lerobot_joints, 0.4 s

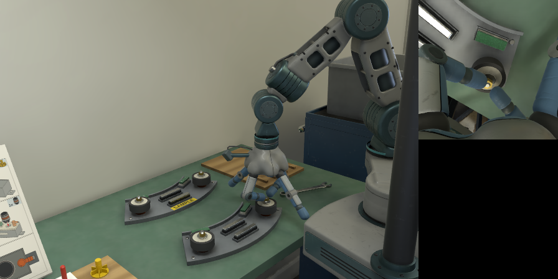R joints 46 -105 14 127 0 39 140, 335 143 43, 1 0 -100, 16 -99 0, 13, tips 0 -16 127, 124 0 138, 0 16 128, -123 0 139. Torso joints 566. Camera -448 787 582, 80 -49 -34, -53 -85 -4
{"j1.pos": 46.3, "j2.pos": -105.3, "j3.pos": 13.9, "j4.pos": 126.9, "j5.pos": 0.4, "j6.pos": 39.0, "j7.pos": 139.7, "grip.pos": 8, "thumb_x.pos": 0.0, "thumb_y.pos": -15.6, "thumb_z.pos": 127.2, "index_x.pos": 123.8, "index_y.pos": 0.0, "index_z.pos": 138.3, "middle_x.pos": 0.0, "middle_y.pos": 16.4, "middle_z.pos": 128.0, "ring_x.pos": -123.2, "ring_y.pos": 0.0, "ring_z.pos": 138.9, "t1.pos": 566.3}

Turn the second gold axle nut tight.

{"j1.pos": 41.8, "j2.pos": -101.3, "j3.pos": 11.9, "j4.pos": 129.8, "j5.pos": 0.3, "j6.pos": 38.3, "j7.pos": 84.0, "grip.pos": 8, "thumb_x.pos": 0.0, "thumb_y.pos": -15.4, "thumb_z.pos": 127.2, "index_x.pos": 123.8, "index_y.pos": 0.0, "index_z.pos": 138.4, "middle_x.pos": 0.0, "middle_y.pos": 16.6, "middle_z.pos": 127.9, "ring_x.pos": -123.3, "ring_y.pos": 0.0, "ring_z.pos": 138.1, "t1.pos": 566.3}
